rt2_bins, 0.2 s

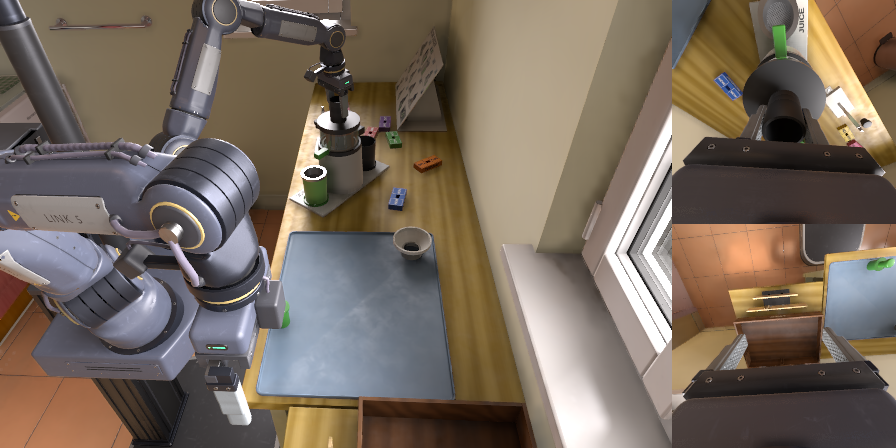R 390 -419 478, 0 0 -100, 0 100 0, 110. L 414 575 272, 6 6 -100, -67 74 0, 49. Base. Camera 519 -694 909, -8 76 -65, 100 7 -5

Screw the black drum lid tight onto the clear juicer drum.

0 128 128 128 128 128 128 0 128 127 128 129 128 55 165 128 128 128
